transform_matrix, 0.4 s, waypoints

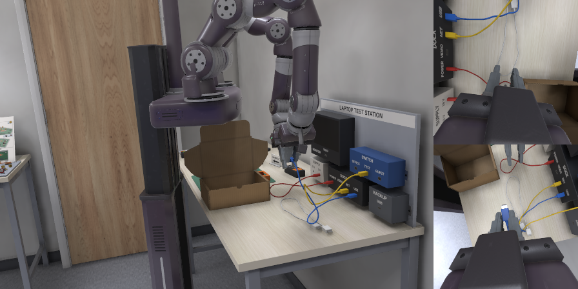R 302 -137 224, -13 56 -82, 97 23 0, 16. L 309 60 139, 10 -45 -89, -97 -24 1, 26. Base. Camera 219 -1294 540, -12 97 -22, 99 11 -7
right matrix: -0.184 0.974 -0.132 0.302 0.799 0.226 0.558 -0.137 0.573 -0.003 -0.819 0.224; gripper: 0.016
left matrix: 0.218 -0.970 0.103 0.309 -0.861 -0.241 -0.448 0.060 0.459 0.009 -0.888 0.139; gripper: 0.026
base: 0.000 0.000 0.000

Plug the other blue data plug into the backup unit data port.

right matrix: 0.182 0.976 0.117 0.336 0.798 -0.216 0.562 -0.157 0.574 -0.009 -0.818 0.268; gripper: 0.000
left matrix: -0.111 -0.992 -0.066 0.288 -0.879 0.129 -0.459 0.060 0.464 0.007 -0.886 0.116; gripper: 0.022
base: 0.000 0.000 0.001
